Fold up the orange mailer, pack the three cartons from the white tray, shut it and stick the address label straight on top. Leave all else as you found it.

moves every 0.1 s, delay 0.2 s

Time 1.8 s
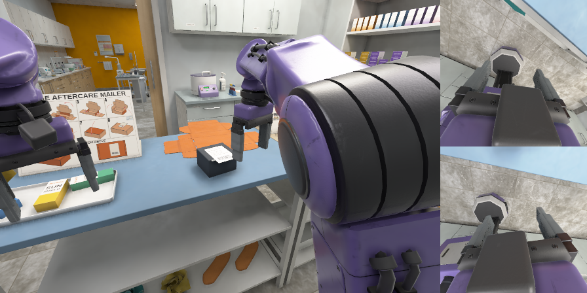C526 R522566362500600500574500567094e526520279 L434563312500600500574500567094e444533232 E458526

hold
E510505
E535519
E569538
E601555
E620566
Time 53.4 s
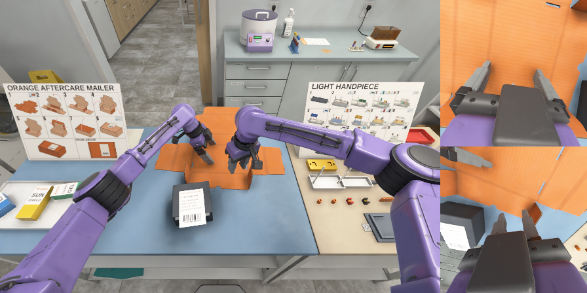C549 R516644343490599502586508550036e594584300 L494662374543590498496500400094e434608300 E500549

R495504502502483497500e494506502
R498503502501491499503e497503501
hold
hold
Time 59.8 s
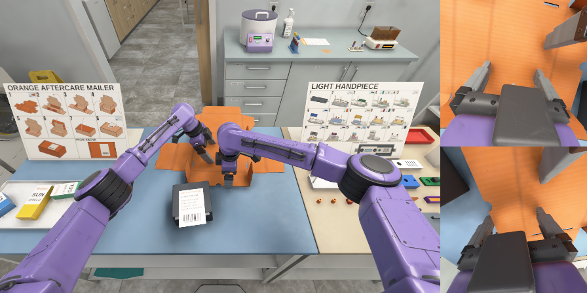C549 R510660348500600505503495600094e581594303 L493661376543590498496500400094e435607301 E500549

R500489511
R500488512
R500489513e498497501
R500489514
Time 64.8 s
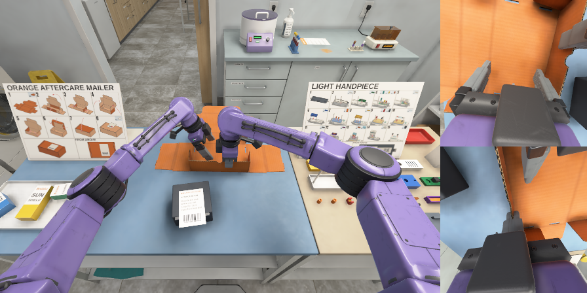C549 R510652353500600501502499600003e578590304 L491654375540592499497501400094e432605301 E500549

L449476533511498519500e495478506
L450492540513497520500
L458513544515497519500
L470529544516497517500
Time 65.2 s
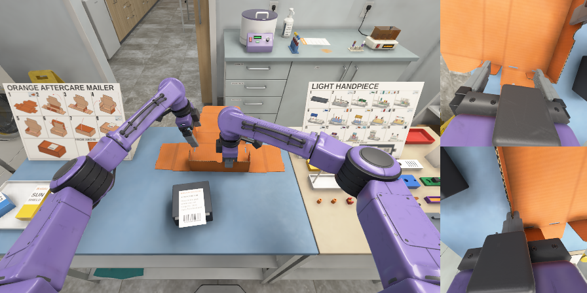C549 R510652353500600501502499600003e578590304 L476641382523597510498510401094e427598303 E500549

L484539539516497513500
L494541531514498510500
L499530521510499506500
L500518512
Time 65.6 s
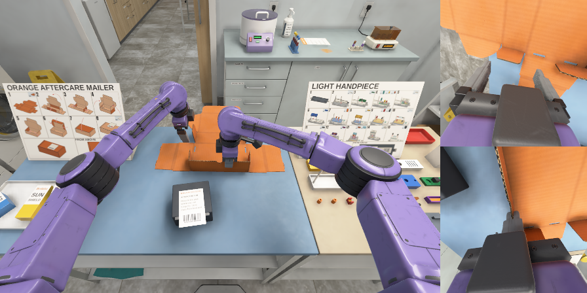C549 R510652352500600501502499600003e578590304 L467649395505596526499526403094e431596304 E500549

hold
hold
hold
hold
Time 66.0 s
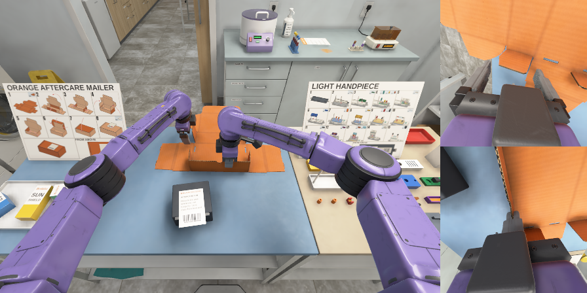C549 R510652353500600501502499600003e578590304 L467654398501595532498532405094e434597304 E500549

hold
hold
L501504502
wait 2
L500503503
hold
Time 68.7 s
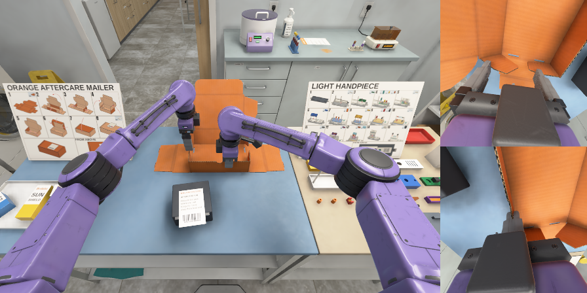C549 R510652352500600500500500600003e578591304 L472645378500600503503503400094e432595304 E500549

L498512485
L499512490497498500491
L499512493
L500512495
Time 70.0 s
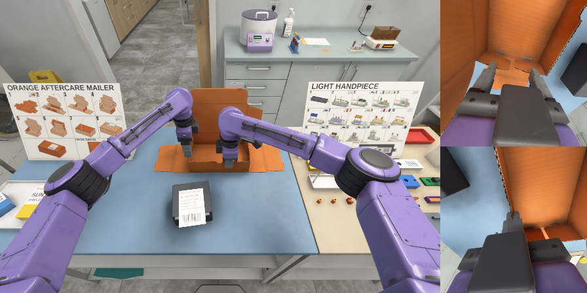C549 R510652352500600501500499600005e578591304 L471647370500600501507501400073e424600302 E500549

hold
R501497501499501499500
R506485504499502500500
R511471507499505500508e509485499
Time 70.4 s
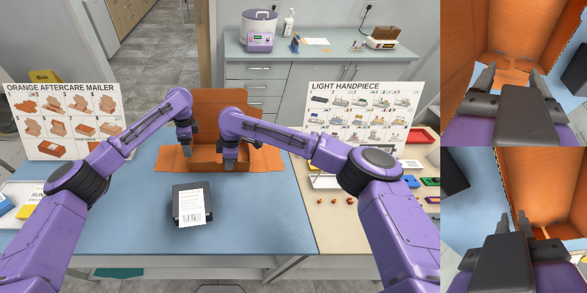C549 R510651352500600501502499600024e579591304 L471647370500600500507500400074e424599301 E500549

R517471509500511500500e513485498
R519481509499517500513
R521492510499522500500
R522498511499524501506
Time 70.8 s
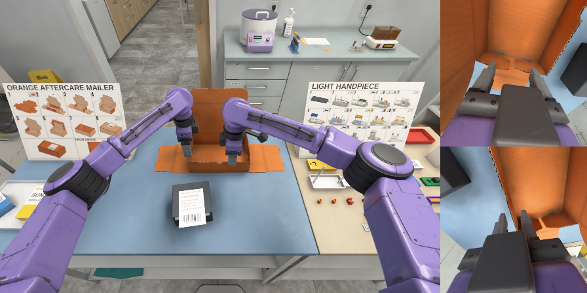C549 R514644353500600501509499600038e581587304 L471647370500600500507500400074e424600301 E500549

R523500512499524501500
R523501511499524501506e513498496
R523501511499524501500e511499497
R523501511499524501507e512500496
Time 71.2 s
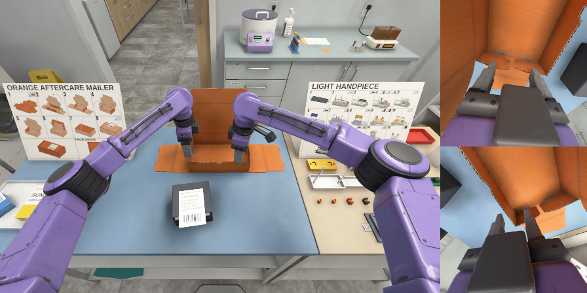C549 R521642356499600500535501594050e585584303 L471647370500600500507500400074e424600301 E500549

R523501512499524501500
R523501511499524500506
R523501512499524500500
R523500511499524501506
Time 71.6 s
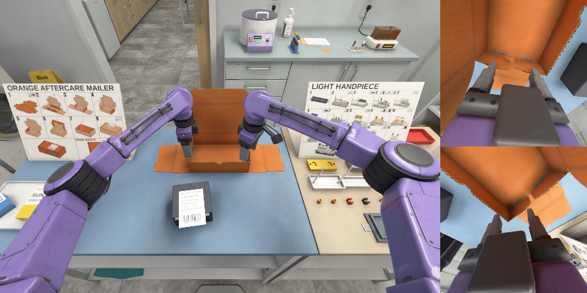C549 R528642359498600500558502581063e589584301 L471647370500600500507500400074e424600301 E500549

R524501512499524501500
R524501511499524501506e510498496
R523501511499524501500e509501496
R523501511499524501506
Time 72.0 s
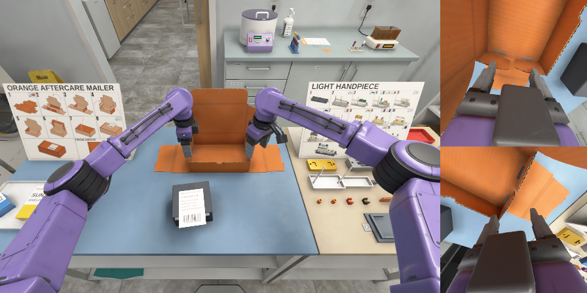C549 R536642362497600500578503562075e593582300 L471647370500600500507500400074e424600301 E500549

R523501512499524501500
R523501512499524500507
R523501512499524500500
R523501511499524500506
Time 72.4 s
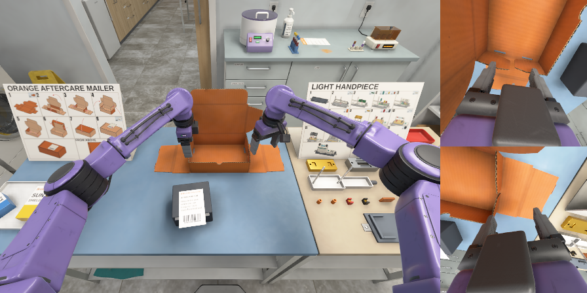C549 R543642365495600500592505539088e595582299 L471648370500600500507500400074e424600301 E500549

R521504511499524501500
R520509510499523501500e505502498
R519525510499517501500e503513498
R518539509
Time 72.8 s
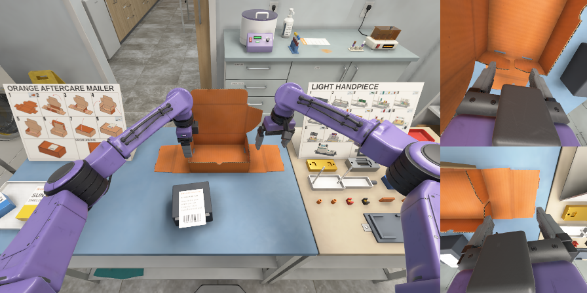C549 R552643369495600500599505509094e598581298 L471647370500600500507500400074e424600301 E500549

R513537507500504500500
R507523505
hold
hold
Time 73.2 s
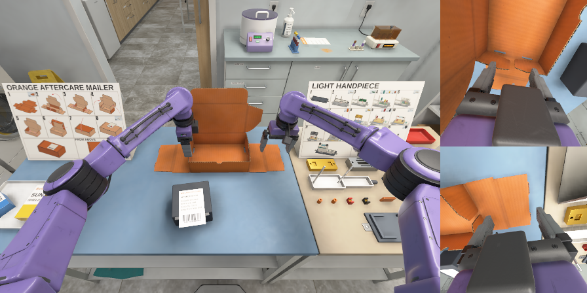C549 R556652370494600500600506501094e598584297 L471647369500600500507500400074e424599301 E500549

hold
R500509501
R499515500
R499519500
R499518500
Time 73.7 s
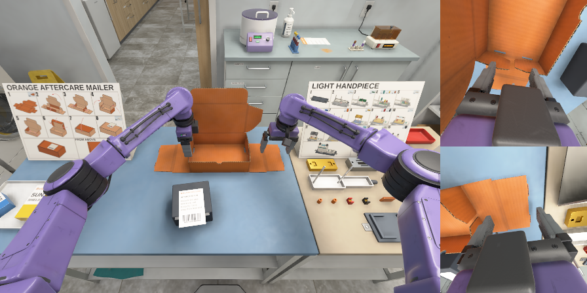C549 R556653371494600501600506501094e598585297 L471647370500600500507500400074e424599301 E500549

R499516501
R498514501
R498513501
R498511501
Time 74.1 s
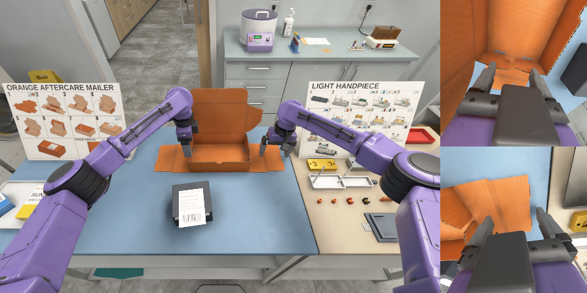C549 R556658370494600501600506501094e597587297 L471647370500600500507500400074e424599301 E500549

R497510502
R495507502
R493505502e496506501
R490504502
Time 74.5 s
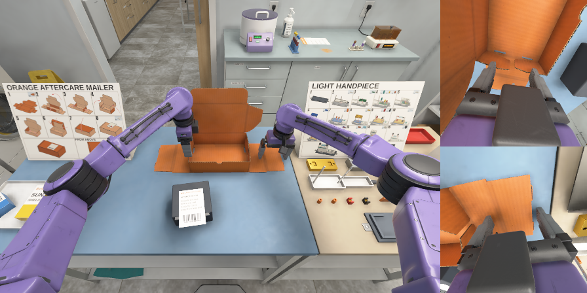C549 R556662370494600501600506501094e597588298 L471647370500600500507500400074e424599301 E500549

R489503502
R488501502
R491499502
R492496502
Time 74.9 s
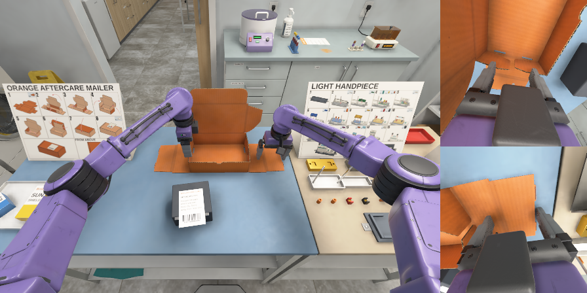C549 R554663370495600501600505501094e595590298 L471647370500600500507500400074e424600301 E500549

R491493501
R491491501
R490490501
R488489501
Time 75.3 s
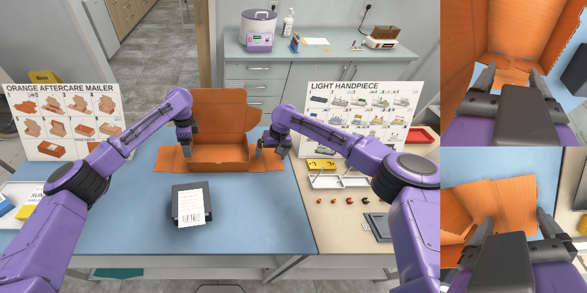C549 R553662370496600501600504501094e594589299 L471647370500600500506500400074e423600301 E500549

R487489501
R486489501
R485487502
R483484502
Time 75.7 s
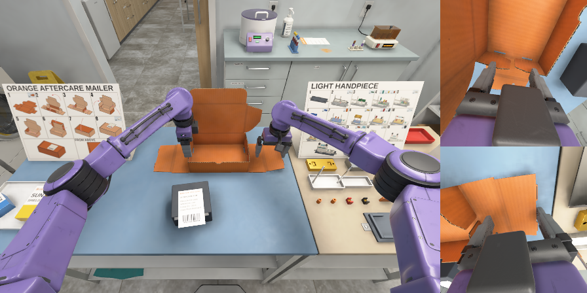C549 R552658370496600501600504501094e594587299 L471647370500600500506500400074e423600301 E500549

R480481502 L499514500
R481481502
R493486502e503497498
R509495502500500503500
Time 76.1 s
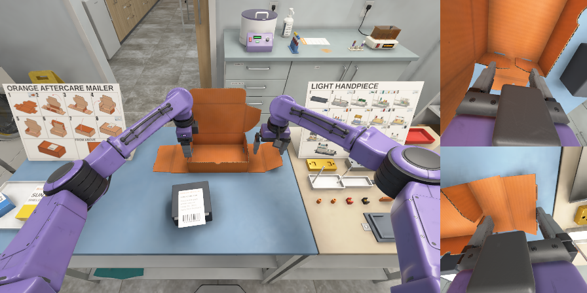C549 R548652370496600501600504500094e593583300 L471647370500600500507500400074e423600301 E500549

R523508502500500504500
R528521502499500504500
R521530502499500504500
R511532502500500503500 L499514500
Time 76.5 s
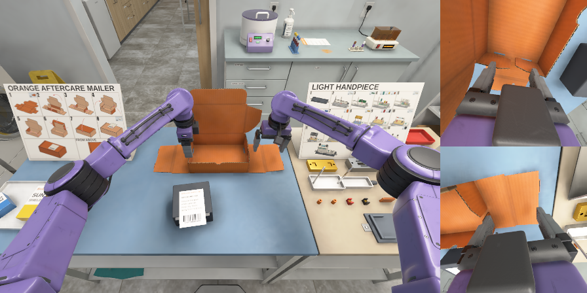C549 R550650370494600501600506501094e596584299 L472648369500600500506500400074e424600301 E500549

R503525502500500502500
hold
hold
L498514500
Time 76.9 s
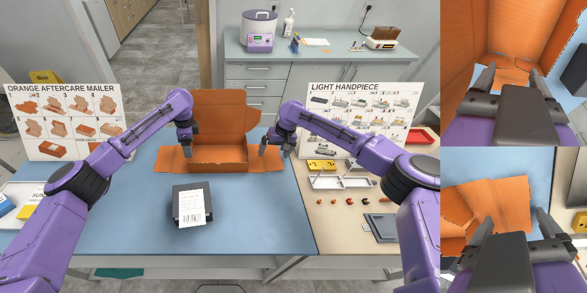C549 R555659370490600500600510501094e598588297 L471648369500600500506500400074e424600301 E500549

R499502502
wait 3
R499501502
hold
hold
R494504501e499505500
R489507501
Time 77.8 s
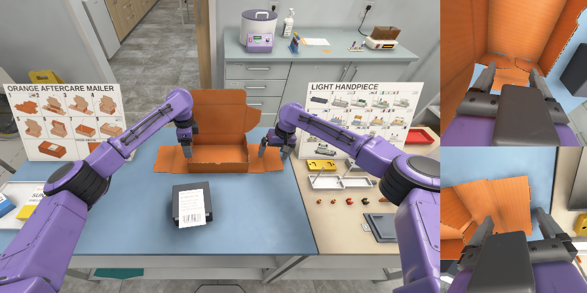C549 R555660370490599500599510501094e598589297 L471648369500600500507500400074e423600301 E500549

R486507501
R487503502
R490496502
R489489501
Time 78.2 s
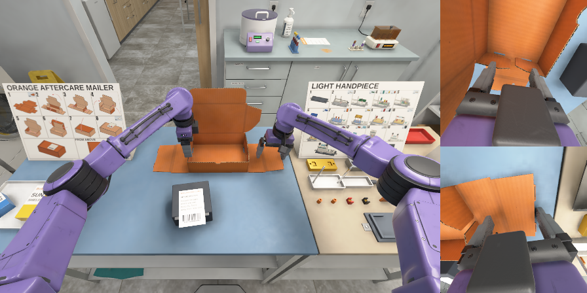C549 R553660370490599500599510501094e597589298 L471647369500600500507500400074e423600301 E500549

R486482501
R482477501500500500500
R478474502
R475471502e491488506
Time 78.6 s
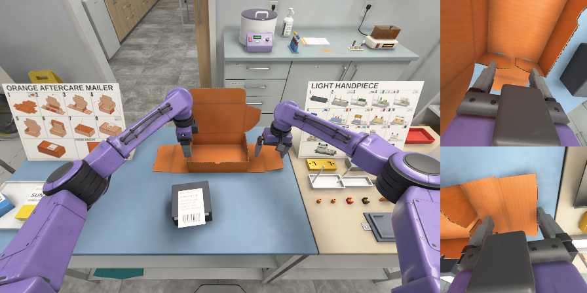C549 R551657370491600500600509500094e596587298 L471647369500600500507500400074e423600301 E500549

R470469502e488488507
R465467502e485487507
R458468501501500504500e484489508
R453471502502500506500
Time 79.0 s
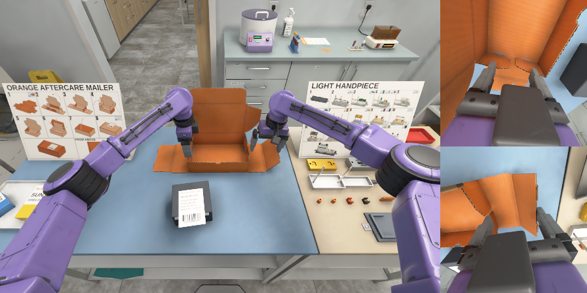C549 R545648370492600501600508500094e594583300 L471647369500600500506500400074e423599301 E500549

R450481501503499508500
R452491501504499507500
R461505502
R472517502502500503500
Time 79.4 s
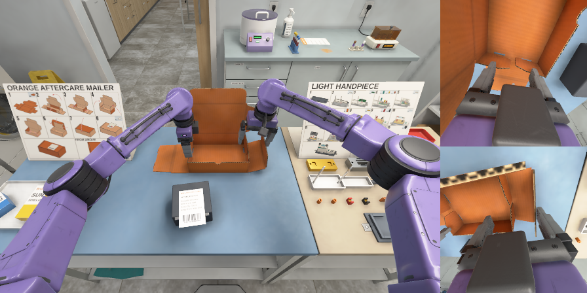C549 R531638369487599502599513501094e588580302 L471647369500600500506500400074e423600301 E500549

R485527502e494514501
R495531502e498518500
R501532502
R504527502
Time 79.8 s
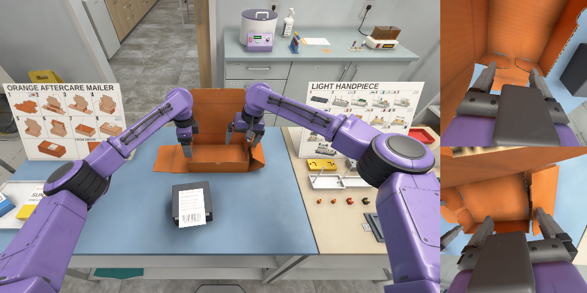C549 R521641369483598505599517502094e584581303 L471647369500600500506500400074e423600301 E500549

R510509502502500500500
R517490502504500501500
R528479502506500501500
R537483502507500502500e540493484
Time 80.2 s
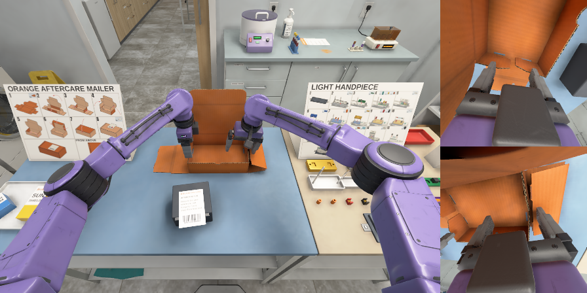C549 R522650369483598506599517502094e585586303 L471648369500600500506500400074e423600301 E500549

R541503502505500503500e538505482
R539524502503500503500e531517483
R526538502
R511542502
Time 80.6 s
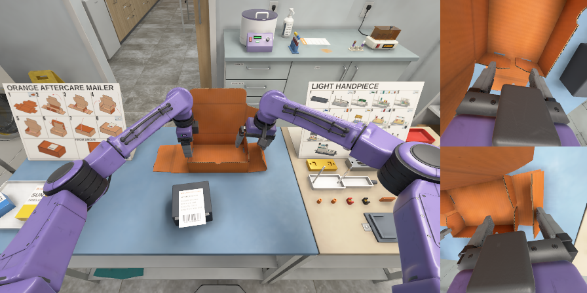C549 R532643369481597513598519503094e596582299 L471646369500600500507500400074e423599301 E500549

R499536502
R493525502
R494515502
hold
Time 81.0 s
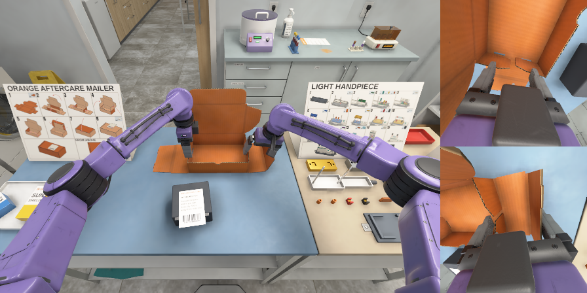C549 R538657369479597514598521504094e599590296 L471647369500600500506500400074e423600301 E500549

hold
hold
hold
R494501502
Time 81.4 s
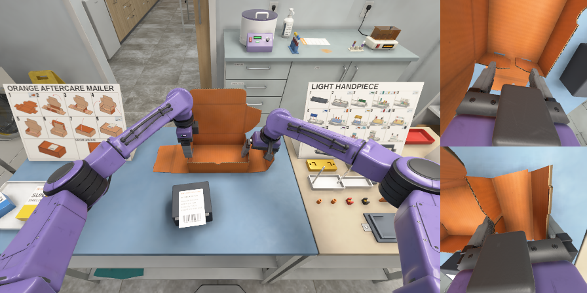C549 R537659369479597514598520503094e598590297 L471647369500600500507500400074e423600301 E500549

R490501502
R489497502
R490492502
R489487502
R488485502499499501500
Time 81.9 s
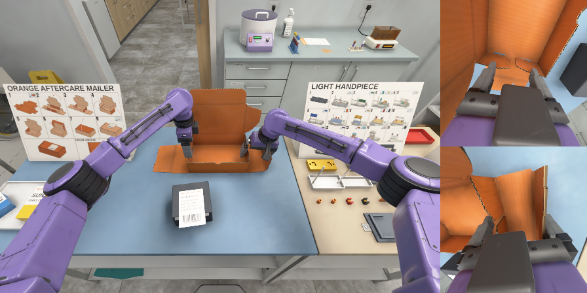C549 R536659369480597514598520503094e597590297 L471647369500600500507500400074e423600301 E500549

R485485502e495497503
R483486502500499502500
R481485501502498505500
R481484500504498509500
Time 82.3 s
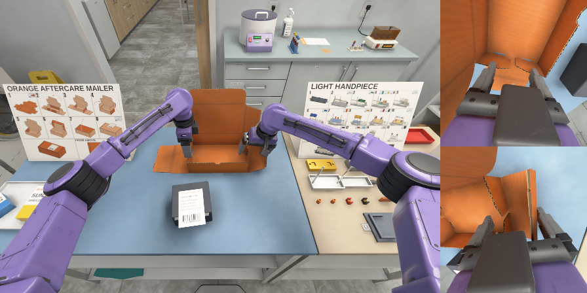C549 R533654369480597514598519503094e596587298 L471647369500600500507500400074e423600301 E500549

R482484501506497514500
R482484501507496517500
R483485502508495519500
R482486503508495520500
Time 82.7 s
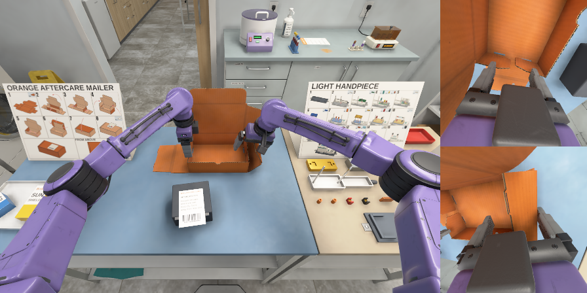C549 R528647369471594518596528506094e599587297 L471647369500600500507500400074e423600301 E500549

R482488504510494520500e517518486
R484491504511494519500
R492498505515496513500
R501504507518498507481
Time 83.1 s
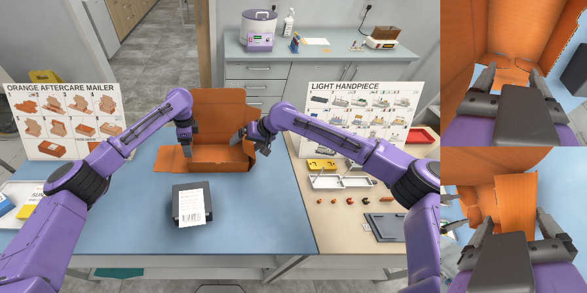C549 R523643369453585524588545514094e603590294 L471647369500600500507500400074e423600301 E500549

R506509508519500500500
R506510508519502495479
R503511508516504490500e504503496
R500508509513507487497
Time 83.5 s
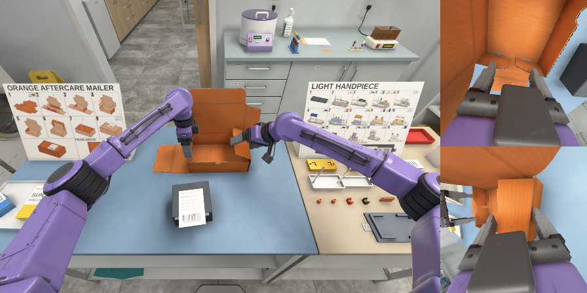C549 R522642371444574537583550525080e609594289 L471647370500600500507500400074e423600301 E500549

R500508510509511483500
R499507511507514482497
R499507511507515481500
R499507510507516480500
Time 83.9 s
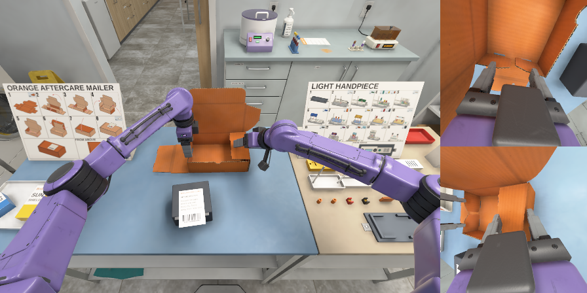C549 R523645372456573552590535526056e609594289 L471647369500600500506500400074e423600301 E500549

R500509509507516481497
R501511508506516482494
R502516507504512486500e476507512
R503519505502508490495
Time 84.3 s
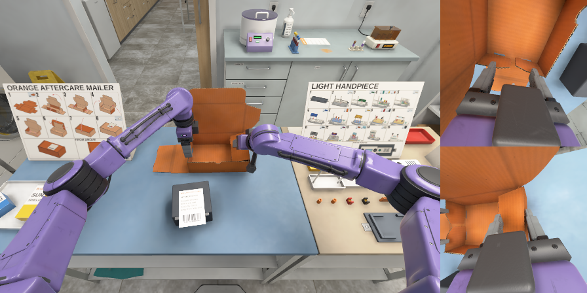C549 R523647375482575563598514512051e601593294 L471647369500600500506500400074e423600301 E500549

R504521504
R503521503500502498494
R505516503
R506512502500501500490
